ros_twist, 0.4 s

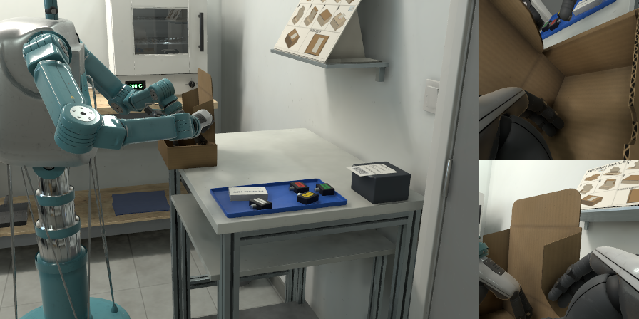R 453 -174 1039, 1 77 -64, 80 38 47, 24, tips 16 26 125, 21 64 125, 4 66 125. L 443 -40 937, 0 -1 -100, -80 60 -1, 65, tips 15 -6 124, 21 -86 125, 4 -86 125. Base. Camera 226 -1705 1442, 22 93 -30, 97 -23 1

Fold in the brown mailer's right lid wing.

right_twist: {linear: {x: -0.004, y: 0.030, z: -0.006}, angular: {x: 0.00, y: -0.16, z: -0.01}}
right_gripper: {position: 0.022}
right_thumb: {thumb_x: 0.000, thumb_y: 0.002, thumb_z: -0.001}
right_index: {index_x: 0.000, index_y: 0.000, index_z: 0.000}
right_middle: {middle_x: 0.000, middle_y: 0.000, middle_z: 0.000}
left_twist: {linear: {x: 0.000, y: 0.000, z: 0.000}, angular: {x: 0.00, y: 0.00, z: 0.00}}
left_gripper: {position: 0.064}
left_thumb: {thumb_x: 0.000, thumb_y: 0.000, thumb_z: 0.000}
left_index: {index_x: 0.000, index_y: 0.000, index_z: 0.000}
left_middle: {middle_x: 0.000, middle_y: 0.000, middle_z: 0.000}
cmd_vel: {linear: {x: 0.000, y: 0.000}, angular: {z: 0.000}}
